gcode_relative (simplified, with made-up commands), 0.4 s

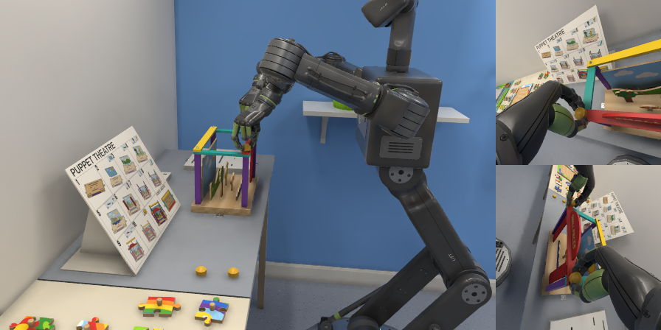R 441 -261 1027, 0 0 -100, 43 90 0, 19, tips 14 30 124, 24 64 125, 6 64 124, -9 40 59, -21 40 53. L 441 9 1027, 1 0 -100, -84 -54 0, 18, tips 17 -30 124, 23 -63 125, 6 -64 125, -10 -41 60, -21 -40 54. Base. Camera 302 1310 1413, 10 -94 -32, -99 -11 2

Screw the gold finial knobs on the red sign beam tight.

T1 G91 G1 X0.5 Y0.4 Z-0.2 A0.0 B-0.1 C-36.0 S3.7
T1 M100 (thumb) 0.0 1.2 0.1
T1 M100 (index) 0.0 -2.1 -0.2
T1 M100 (middle) 0.1 -2.7 0.3
T1 M100 (ring) 0.1 0.9 -1.1
T1 M100 (little) -0.4 1.2 -1.2
T2 G91 G1 X0.1 Y0.2 Z0.1 A0.2 B0.0 C-36.0 S3.1
T2 M100 (thumb) -0.1 -2.7 -1.8
T2 M100 (middle) -0.6 1.3 -0.4
T2 M100 (ring) 0.1 -1.0 -2.6
T2 M100 (little) -0.6 -1.0 -2.4
